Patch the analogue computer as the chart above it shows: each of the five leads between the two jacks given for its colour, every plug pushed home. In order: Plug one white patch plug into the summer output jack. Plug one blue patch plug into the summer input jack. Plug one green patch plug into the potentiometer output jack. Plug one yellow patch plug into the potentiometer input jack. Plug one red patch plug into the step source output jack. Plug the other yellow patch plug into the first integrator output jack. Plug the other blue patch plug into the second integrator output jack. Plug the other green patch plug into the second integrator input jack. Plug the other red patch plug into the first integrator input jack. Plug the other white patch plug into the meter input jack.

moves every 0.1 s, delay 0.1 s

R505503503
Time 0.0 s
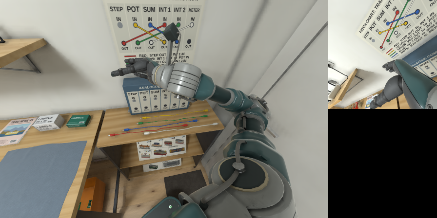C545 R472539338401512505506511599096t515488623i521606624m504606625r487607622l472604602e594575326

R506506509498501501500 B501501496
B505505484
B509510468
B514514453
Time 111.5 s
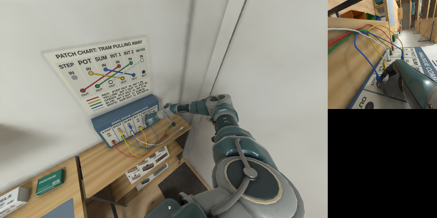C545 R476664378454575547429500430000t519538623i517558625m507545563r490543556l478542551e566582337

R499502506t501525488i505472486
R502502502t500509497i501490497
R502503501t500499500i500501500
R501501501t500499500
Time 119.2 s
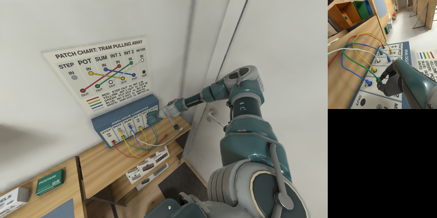C545 R483645367470581551414500449000t515536624i516557626m507545563r490542556l478542551e576553337

R494507511499492500500
R498504506500497500500
hold
hold
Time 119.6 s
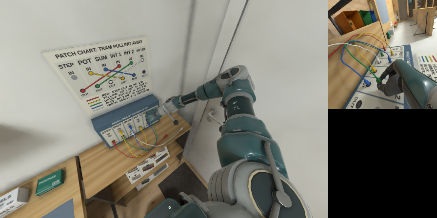C545 R481647370465581547420500441000t515536624i516557626m507545563r490542556l478542551e570554339

R500503502
hold
hold
hold
R497501504
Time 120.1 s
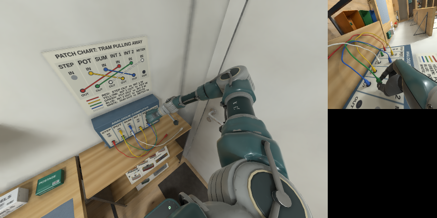C545 R481647370465581547419500441000t515536624i516557626m507545563r490542556l478542551e570554339

R494501506499501500500
R494502507
R496502507
R497502507
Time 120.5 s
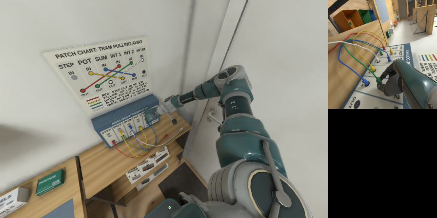C545 R479647371466581547419500441000t515536624i516557626m507545563r490542556l478542551e568554340

R496502507
hold
hold
hold
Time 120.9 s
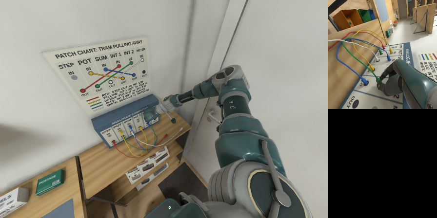C545 R478647373466581547419500441000t516536624i516557626m507545563r490542556l478542551e567554340

R500503504501500500500t504528488i506473487r500501500
R499503504502500501500t505536481i508465479
R498502505503498502500t505536481i508464479
R498502507503496502500t505536481i508464478
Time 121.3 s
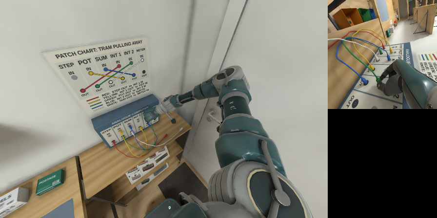C545 R478647373465580549419500441000t516537624i516557625m507545563r490543556l478542551e567555340

R498503509503494503500
R497502511503494503500
R497503511503494503500
R496503512504496503500
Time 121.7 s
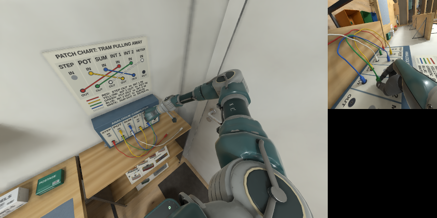C545 R477646375458577548425500434000t519537624i516557625m507545563r490543556l478542551e568558340

R495503513t501535481
R493502514
R493503514501500500500
hold
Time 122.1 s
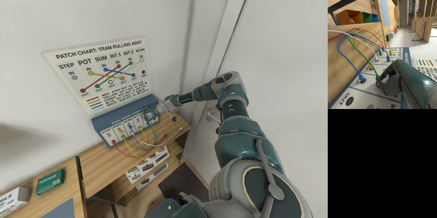C545 R476646377455575548427500432000t522538623i516557625m507545563r490543556l478542551e567560341

R495503512
hold
hold
hold
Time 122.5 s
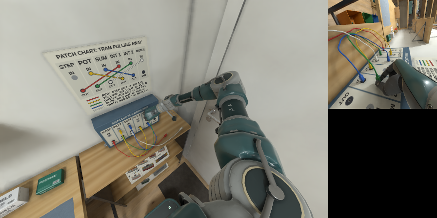C545 R476646377455575548427500431000t523538623i516557625m507545563r490543556l478542551e566560342

R496503512
R496503513
R496503513
R496503513
R497503513
hold
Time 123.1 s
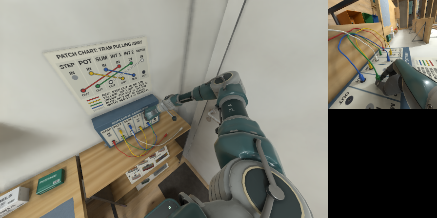C545 R476646377455575548427500431000t524539623i516557626m507545563r490543556l478542551e566560342

R496503513
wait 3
R497503513
hold
R497502514
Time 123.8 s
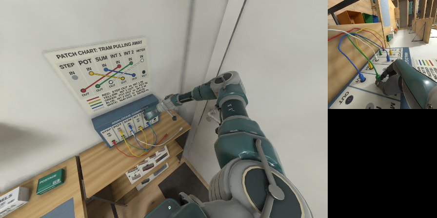C545 R476646378454575548428500431000t524540622i516558626m507545563r490543556l478542551e566560342

R498502514
R498503514
R498503514
hold
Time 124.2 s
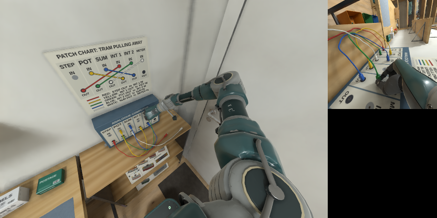C545 R476646378454575547428500431000t524541622i516559626m507545563r490543556l478542551e566560342

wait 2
R500503510t497516493i504478491
R502503506501502500500t500499500i500499500
R504505502499503498500i500501500
R504507497496505496500t500498500i500501500
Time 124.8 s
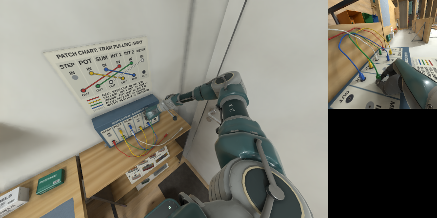C545 R477646377455575548427500432000t525540622i515562627m507545563r490543556l478542551e568559341

R505508491494506495500t500499500i500500499e506489498
R506508487493506495500t500498500i500501499e506492498
R506507488494505495500t500498500e504490499
R504506491495504496500m500500501
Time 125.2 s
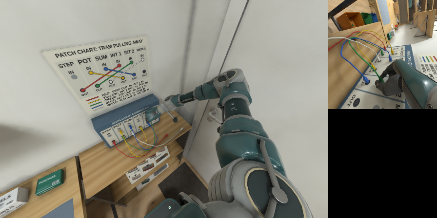C545 R480648372465582545421500438001t524538622i515563626m507545563r490543556l478542551e569556339

R502505496496502497500t496497501i500499500m500500502r500498504l500499501
R501504501498501499500t493496502m500499507r500499504l501498505
Rt493496502m500499504r500499507l500499504
Rt495497501m499499507r500499505l500499503
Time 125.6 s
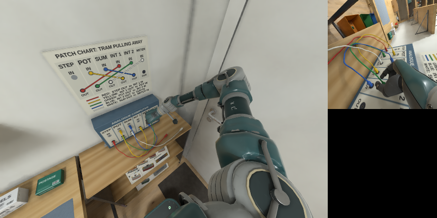C545 R481649370469585542420500440004t521535623i515563626m507545566r490541559l478540553e568555340

Rt497501500i500496500m499499506r500499505l500499505
Rt498505500i500494500l501499504
R500502502i501494500
Rt500504500i501494500
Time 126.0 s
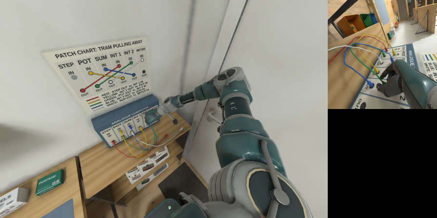C545 R481649370469585542420500441002t515534624i516560626m506543573r490540565l478539559e568555340

Rt500504500i501494500
Rt500504500i501494499
Rt500504500
Rt500505500i501495498
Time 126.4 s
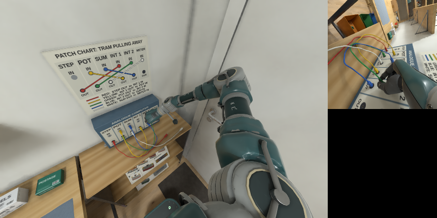C545 R481649370469585542420500441000t515539625i517552626m506543574r490540566l479539559e568555340

Rt500506500
R499502503t499501499i500496499
R498501504t500506498
R497501506t501512495i502490496m500500497r500500497l500501498
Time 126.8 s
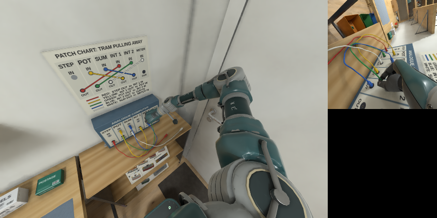C545 R481649370469585542420500441000t515541625i517552626m506543574r490540566l479539559e568555340

R495501509t501514495i502489496l501500497e499498501
R493501513t501515494i502487494m501500497r500500497l501500497
R491501516t500516494i502485494m501500497r500500497l501501498
R491501515t500518493i503484493m500500497l501500498
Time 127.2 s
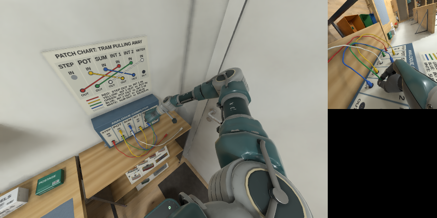C545 R480649371469586541420500440000t517543624i517550625m506543571r490540563l479539557e567556341

R493502513t499519492i503482492m500500497r500500497l500500498
Rt498521491i504480490m500500497l500500498
R495501511m500500497r500501497l500500498
R495502511m500500497r500501497l500501498
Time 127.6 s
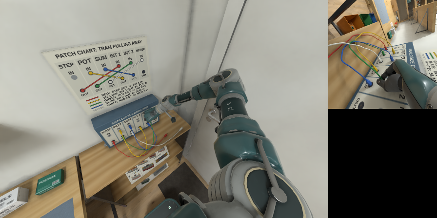C545 R478650373469586541420500440000t522545624i517550625m507543567r490540560l479540554e565558342

hold
R497502508m500501498r500501498l500501499
Rl500501499
Rm500501499r500501499
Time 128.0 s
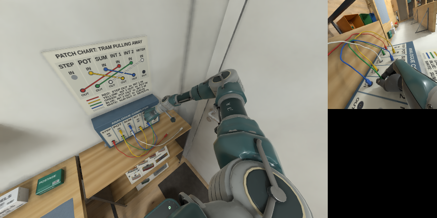C545 R478650374469585542420500440000t523545624i517550625m506544564r490541557l478541552e564558341

Rm500501499r499501499
Rr499502499
hold
R497501507t496520491r500501500
R499502504t495512494i503487493m500499503r500499502l500500501
R500502501t493497499i500501499m500498507r500499504l500499503
Rt491487500i498511500m500499507r501496507l501497506
R501501500t491486501i496511500m500500506r500498507l501498507
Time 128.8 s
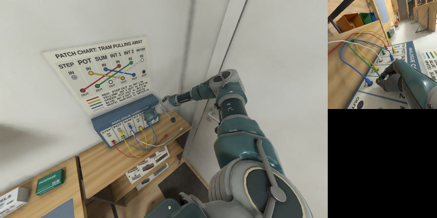C545 R478650373469585542420500440000t523544623i519553625m506544566r490542558l478541552e565558341

R502492501m500500506r500499505
R502484500t497493500m500499503r500501503l500500502
R502481499500500500500t499498500m500500502r500500502l500500501e511480496
R501483500e510484496
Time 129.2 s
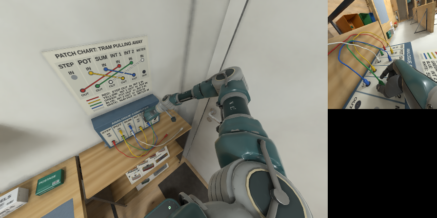C545 R479645372469585542420500441009t515529624i515563625m507543574r490540565l478539559e569553339

R500489502t501501500e507488497
R500497502
hold
hold
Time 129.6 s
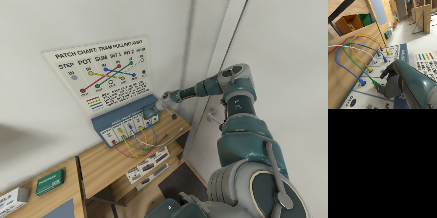C545 R479640372469585542420500441009t515530624i515563625m507543574r490540566l478539560e570552339

hold
R504502500500506500500
R507502498501512500500e508486496
R509502497501516500500e507484496
R508501497501517500500e500478498
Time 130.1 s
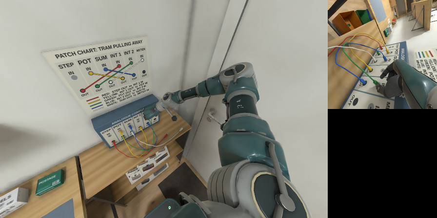C545 R481640371473585546415501448008t515530624i515563625m507543574r490540566l478539560e572550338

R505501498501513501500
R504502500501508501500e496485500
R505504501500505499500e499488499
R504504501500505498500e500492499
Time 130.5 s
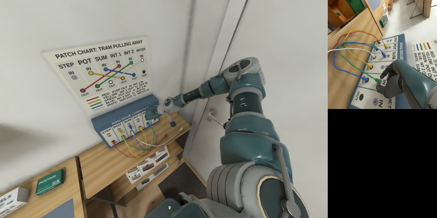C545 R484640369481584551406500466008t515530624i515563625m507543574r490540566l478539560e574546337

R503503500500505499500e503495498
R503502499500505500500
R503502500500506500500
R505502499500509500500e510504496
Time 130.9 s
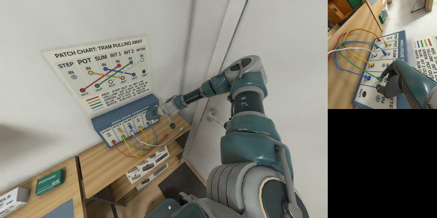C545 R486639369486584553404501473008t515530624i515563625m507543574r490540566l478539560e574545337

R508502498501515500500e518513493
R510503497501518500500e519520492
R510503497501519500500e518523492
R509504497501519500500
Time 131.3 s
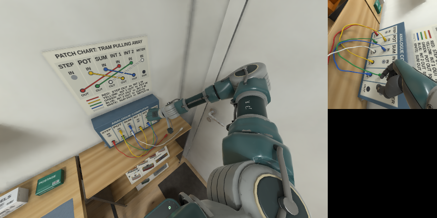C545 R489640367499583556400501496008t515530624i515563625m507543574r490540566l478539560e581553334

R509505497501519500500e505518496
R510508497502518500500e500516499
R513512496502518500500
R515521495501517500500
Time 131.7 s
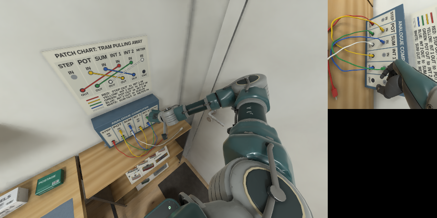C545 R495642365515582555403501525008t515530624i515563625m507543574r490540566l478539560e582560333

R519532493501515500500
R520539493501514499500
R519541494501513500500e487521503
R516538495501512500500
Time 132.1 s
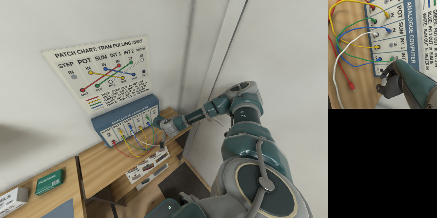C545 R503655361527581551411500546008t515530624i515563625m507543574r490540566l478539560e579568334

R515534495501510500500
R510524497501507500500
R505512500
hold
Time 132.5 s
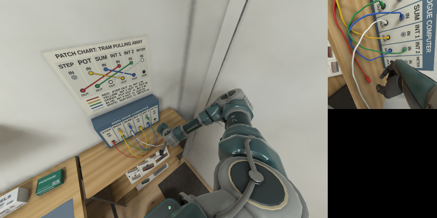C545 R508667359533581549418499557008t515530624i515563625m507543574r490540566l478539560e576575334

hold
R499514502499503499500
R499524502499506499500
R499524502500505500500
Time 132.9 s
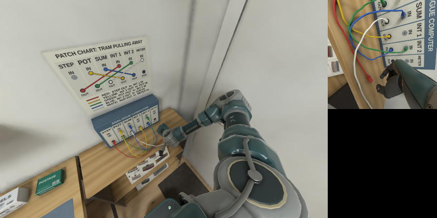C545 R508671359535581547420500560008t515530624i515563625m507543574r490540566l478539560e573578335

R500519502e490510501
R500515502e491506502
R500512502
R500508501
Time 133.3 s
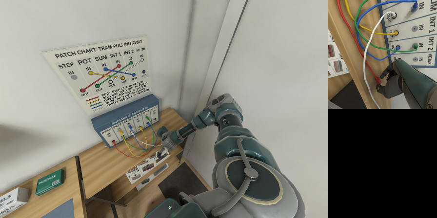C545 R508678359537581546422500563008t515530624i515563625m507543574r490540566l478539560e569581335

hold
hold
R501504501t500504500i500496500
R501503501
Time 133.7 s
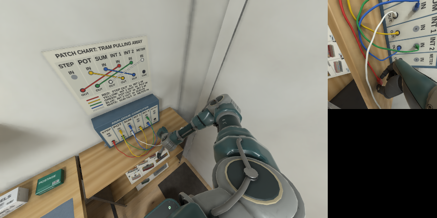C545 R508678360537581547422499563008t515530624i515563625m507543574r490540566l478539560e569582335

Rt500504500i500495500
Rt500504500i501494500
Ri501494500
Rt500504500i501492499
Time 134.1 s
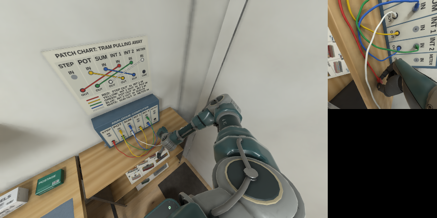C545 R508678360536581547422499562002t515535624i515561626m507543574r490540566l478539560e570581335

Rt500502499i501493498
R502502501t501509497i502487495m500500498r500500498l501500498
R503490501499498499500t502516494i503481492m500500497r500500497
R502474501499495500500i503484494m500500497r500500497l501500497
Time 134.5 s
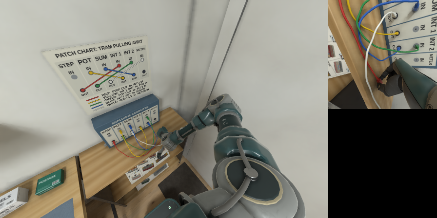C545 R509676359536581547421500562000t515535624i516557625m507544572r490540565l479539558e571580335

R500462501500492500500t501511497i501491497m500500497r500500497
R500458501500491500500t501509498i501493498m500500497r500500497l501500497e525472495
R501457502499491500500t501510497i501491497m500500497r500500497e524471493
R500457502499491500500t502511496i502489496m500500497r500500497l500501498e525474490
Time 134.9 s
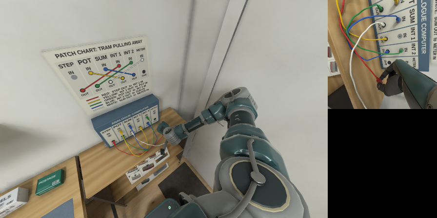C545 R508660359531581550415500553000t515535624i516558626m507544569r490540561l479539555e579572333

R497458501500491500500t501509497i501490497m500500497r500501497l500500498e523479489
R492461501500490500500t501511496i502488496m500500497l500500498e518481491
R489473501499487500500t501508497i502491497m500500497r500501498l500501498
R486487501499484500500m500500497r500501498
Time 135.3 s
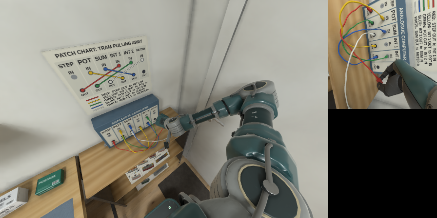C545 R506641359523581555408500539000t515536624i516558626m507544566r490541558l479539553e589561329

R483495501500483500500t501509498i502490497m500501498
R480499502500482500500r499501499l500501499
R479500501499482500500t500508498i500491497r499501499
R478500501499483501500t501509497i501490496
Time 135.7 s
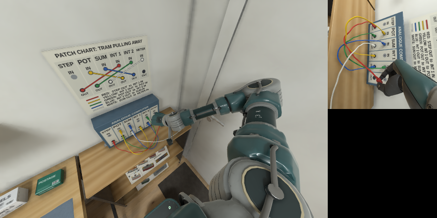C545 R497638359508580559401500514001t516536624i517558626m507545563r490542557l478541551e590559328

R478501501499483501500t500508497i501491497r500501499
R478501501500482500500
R478501501500482500500
R478501501499482500500t501509498i502490497
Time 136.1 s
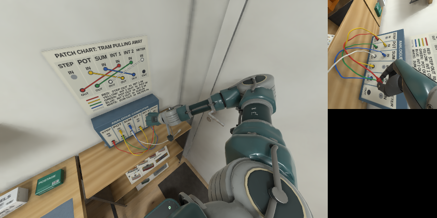C545 R486637358491580559401500484001t515536624i516558626m507545563r490542556l478541551e584556332

R478501501499482500500t501508498i502491497
R478500501499483501500i501491497
R478501502499483501500
R479503504500483500500
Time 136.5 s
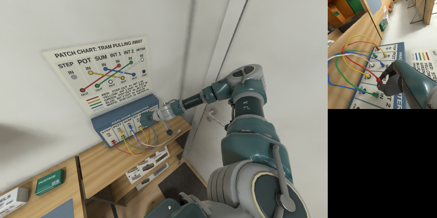C545 R477637357477581554408500461001t515535624i516558626m507545563r490543556l478541551e577551336

R482510506500485500500
R486518507499489500500
R491523508499492500500
R494522508500495500500
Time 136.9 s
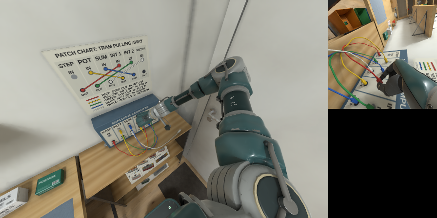C545 R468643359466581548418500442001t515535624i516558626m507545563r490543556l478541551e562549341

R497515506
R500507504500499500500
hold
R500502502
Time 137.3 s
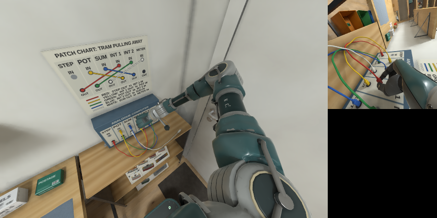C545 R468646360465581547420500440001t515535624i516558626m507545563r490543556l478541551e560551342

hold
hold
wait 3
R497502504498500499500
R495501507496500497500
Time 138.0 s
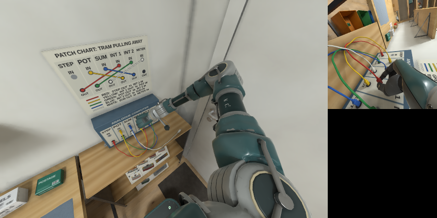C545 R468646360465581547420500440001t515535624i516558626m507545563r490543556l478541551e560551342

R495501509
R496501508
R497502507
R497501507
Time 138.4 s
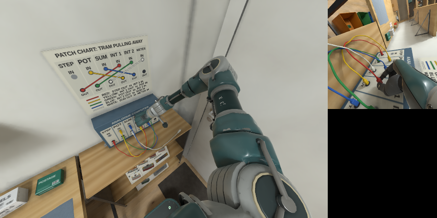C545 R465646363467583545420500440001t515535624i516558626m507545563r490543556l478541551e554548343

R498502505
hold
Rt501510497i502490497
Rt500512496i502488496
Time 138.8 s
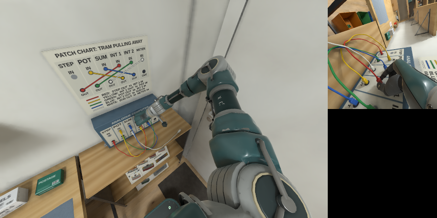C545 R465646364467583545420500440001t516535624i516558626m507545563r490543556l478541551e553548343

Rt500514495i502486495
Rt501516494i503484494
Rt502521492i504478491
R500503503501500501500t503531485i506468483r500500501
